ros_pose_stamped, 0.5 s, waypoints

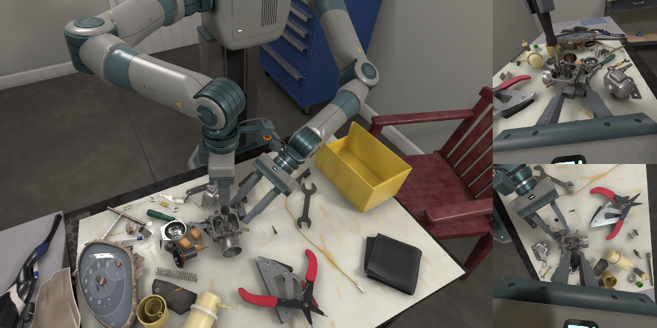R 688 -374 208, 0 0 -100, 90 -43 0, 19. L 644 -317 50, 16 -84 -52, -98 -19 1, 54. Camera 1120 -538 815, -60 30 -74, 44 90 1
right_pose: {position: {x: 0.6885, y: -0.3735, z: 0.2080}, orientation: {x: -0.846, y: -0.534, z: 0.002, w: 0.001}}
right_gripper: {position: 0.0190}
left_pose: {position: {x: 0.6442, y: -0.3166, z: 0.0496}, orientation: {x: 0.674, y: -0.554, z: 0.375, w: 0.313}}
left_gripper: {position: 0.0542}

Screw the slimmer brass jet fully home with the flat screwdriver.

right_pose: {position: {x: 0.6920, y: -0.3785, z: 0.2075}, orientation: {x: -1.000, y: 0.010, z: 0.001, w: 0.001}}
right_gripper: {position: 0.0000}
left_pose: {position: {x: 0.6443, y: -0.3166, z: 0.0491}, orientation: {x: 0.674, y: -0.555, z: 0.374, w: 0.313}}
left_gripper: {position: 0.0482}
